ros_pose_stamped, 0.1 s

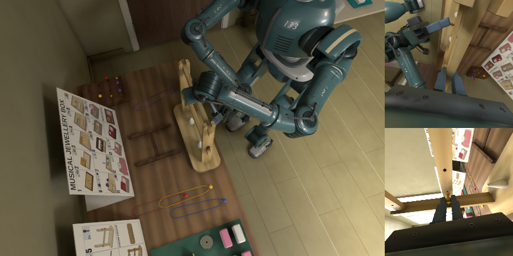R 492 112 169, 97 23 -6, -3 -14 -99, 12. L 509 53 328, -12 -41 -90, 95 -30 1, 13. Base. Camera 797 449 1097, -24 -36 -90, -81 58 -2
right_pose: {position: {x: 0.4917, y: 0.1122, z: 0.1691}, orientation: {x: -0.600, y: 0.415, z: -0.458, w: 0.508}}
right_gripper: {position: 0.0124}
left_pose: {position: {x: 0.5087, y: 0.0528, z: 0.3276}, orientation: {x: 0.787, y: 0.577, z: -0.173, w: 0.135}}
left_gripper: {position: 0.0135}
base: {forward: 0.0000, left: 0.0000, turn_left: 0.000}

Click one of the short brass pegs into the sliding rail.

right_pose: {position: {x: 0.5013, y: 0.1084, z: 0.1700}, orientation: {x: -0.597, y: 0.417, z: -0.461, w: 0.507}}
right_gripper: {position: 0.0003}
left_pose: {position: {x: 0.5075, y: 0.0531, z: 0.3117}, orientation: {x: 0.786, y: 0.579, z: -0.175, w: 0.127}}
left_gripper: {position: 0.0005}
base: {forward: 0.0002, left: 0.0001, turn_left: 0.000}
